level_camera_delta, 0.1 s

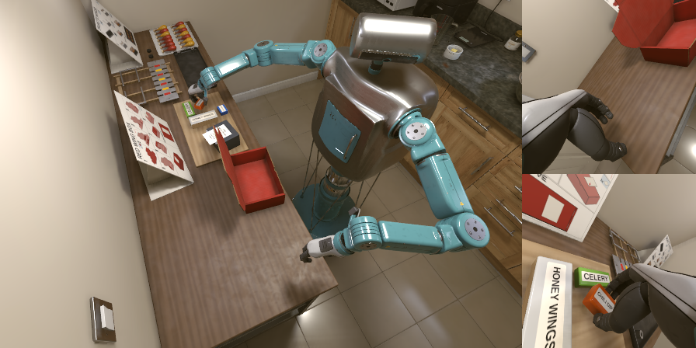R -317 940 1082, 7 98 19, -93 0 36, 37, tips 15 21 124, 21 72 125, 4 73 125. L 177 849 266, 14 99 1, 99 -14 6, 50, tips 15 -15 124, 21 -80 125, 4 -79 125. Base. Camera 1897, -1 83 56, 100 1 0

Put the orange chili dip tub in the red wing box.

R502483493500486500485t501510498i500492498m500497499 L500500500500500500501t500500500i500500500m500500500 B500500500
